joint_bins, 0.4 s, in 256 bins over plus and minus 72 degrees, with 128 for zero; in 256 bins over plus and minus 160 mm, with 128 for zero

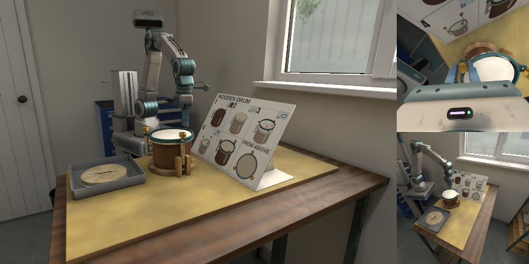R joints 3 16 -16 102 5 62 107, 508 -133 1034, 0 0 -100, 79 -61 0, 24. Torso joints 482. Base. Camera 1157 -790 1252, -64 72 -27, 75 66 0

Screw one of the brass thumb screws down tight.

121 129 120 128 131 128 204 31 128 128 128 128
